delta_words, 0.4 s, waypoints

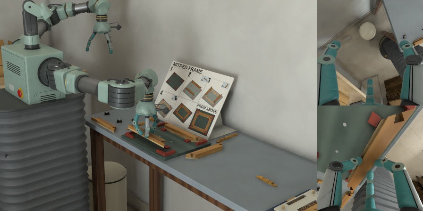R -49 755 1849, -1 100 1, -79 0 -61, 31, tips 0 -30 147, 17 11 145, -18 10 145. L -298 525 2486, 0 100 0, 61 0 -79, 142, tips 0 82 147, 71 -41 147, -71 -41 147. Base. Camera 816, 0 32 95, 100 -1 0

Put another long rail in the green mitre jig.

R right 7 down 11 near 7 tipaway 0 close 15t500508498i500495499m499496499 L away 1 tipaway 0 B500500500
